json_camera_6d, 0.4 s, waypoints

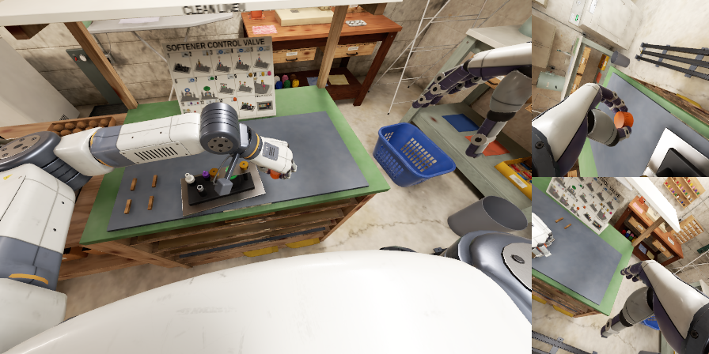R 294 -88 289, 0 54 84, -19 -82 53, 96, tips 15 -12 123, 21 106 124, 4 106 125, -13 107 122, -28 104 102. L 28 -14 502, 5 23 97, -99 -13 9, 25, tips 15 -26 125, 24 -65 126, 7 -67 125, -10 -42 56, -22 -41 51. Base. Head -11 57. Camera 1389, 0 -55 -84
{"right": {"position": [0.294, -0.088, 0.289], "rotation": [-0.982, 0.159, -0.106, -0.191, -0.823, 0.534], "gripper": 0.096, "thumb": [0.015, -0.012, 0.123], "index": [0.021, 0.106, 0.124], "middle": [0.004, 0.106, 0.125], "ring": [-0.013, 0.107, 0.122], "little": [-0.028, 0.104, 0.102]}, "left": {"position": [0.028, -0.014, 0.502], "rotation": [-0.149, 0.964, -0.219, -0.987, -0.133, 0.087], "gripper": 0.025, "thumb": [0.015, -0.026, 0.125], "index": [0.024, -0.065, 0.126], "middle": [0.007, -0.067, 0.125], "ring": [-0.010, -0.042, 0.056], "little": [-0.022, -0.041, 0.051]}, "base": [0.000, 0.000, 0.000], "head": [-0.192, 0.994]}

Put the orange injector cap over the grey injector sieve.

{"right": {"position": [0.294, -0.088, 0.289], "rotation": [-0.982, 0.160, -0.104, -0.191, -0.823, 0.535], "gripper": 0.096, "thumb": [0.015, -0.012, 0.123], "index": [0.021, 0.106, 0.124], "middle": [0.004, 0.106, 0.125], "ring": [-0.013, 0.107, 0.122], "little": [-0.028, 0.104, 0.102]}, "left": {"position": [-0.088, -0.021, 0.471], "rotation": [-0.151, 0.964, -0.220, -0.987, -0.137, 0.081], "gripper": 0.010, "thumb": [0.016, -0.041, 0.120], "index": [0.023, -0.056, 0.123], "middle": [0.006, -0.060, 0.123], "ring": [-0.010, -0.043, 0.056], "little": [-0.021, -0.041, 0.051]}, "base": [0.000, 0.000, 0.000], "head": [-0.190, 0.994]}
